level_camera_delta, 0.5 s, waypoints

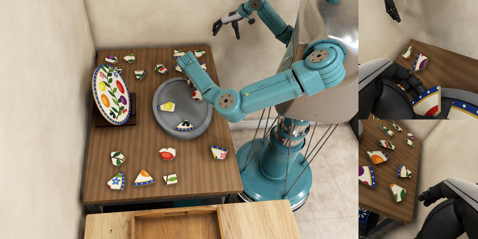R 247 990 1321, 0 100 0, -97 0 25, 96, tips 15 -12 123, 21 106 124, 4 106 125. L 77 1039 1051, 0 100 -1, -16 -1 -99, 39, tips 15 -17 124, 24 -70 126, 7 -72 125. Base. Camera 1107, 1 78 62, 100 -2 0

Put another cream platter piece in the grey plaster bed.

R500500500t500500500i500500500m500500500 L500511500510554494485t501488498i499506499m499505499 B500500500
